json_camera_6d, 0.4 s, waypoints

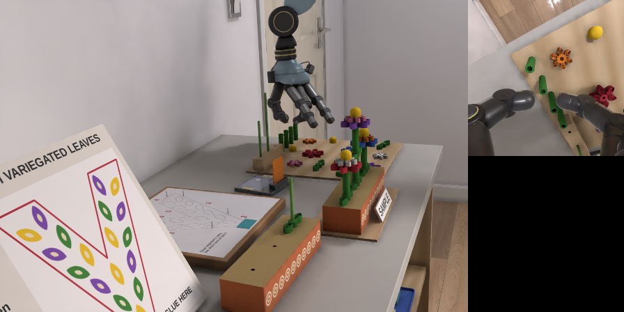R 161 -96 1555, 10 97 24, 57 14 -81, 27, tips 0 -27 158, 30 125 157, 0 24 160, -30 124 157. Camera 442, -7 -95 -29
{"arm": {"position": [0.161, -0.096, 1.555], "rotation": [0.812, -0.219, 0.541, 0.574, 0.135, -0.807], "gripper": 0.027, "thumb": [0.000, -0.027, 0.158], "index": [0.030, 0.125, 0.157], "middle": [0.000, 0.024, 0.160], "ring": [-0.030, 0.124, 0.157]}}

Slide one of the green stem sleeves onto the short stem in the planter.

{"arm": {"position": [0.161, -0.090, 1.556], "rotation": [0.811, -0.219, 0.542, 0.576, 0.140, -0.806], "gripper": 0.027, "thumb": [0.000, -0.026, 0.157], "index": [0.030, 0.125, 0.157], "middle": [0.000, 0.023, 0.160], "ring": [-0.030, 0.124, 0.157]}}
